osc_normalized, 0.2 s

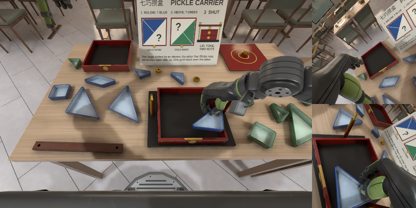R 343 -184 99, -9 -9 -99, 75 64 -13, 0, tips 15 39 124, 24 53 125, 6 52 125, -10 43 55, -22 42 50. L 513 265 336, 0 0 -100, -100 0 0, 96, tips 15 12 123, 21 -106 124, 4 -106 125, -13 -107 122, -28 -104 102. Base. Head 0 55. Camera 94 0 499, 57 0 -82, 0 -100 0

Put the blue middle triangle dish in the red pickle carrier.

[-0.040, -0.010, -0.042, 0.006, -0.001, 0.108, 1.00, 0.000, 0.000, 0.000, 0.000, 0.000, 0.000, 0.000, 0.000, 0.000, 0.000, 0.000, 0.000, 0.000, 0.000, 0.000, 0.000, 0.000, 0.000, 0.000, 0.000, 0.000, -1.00, 0.000, 0.000, 0.000, 0.000, 0.000, 0.000, 0.000, 0.000, 0.000, 0.000, 0.000, 0.000, 0.000, 0.000, 0.000, 0.000, 0.000, 0.000, 0.000, 0.000]
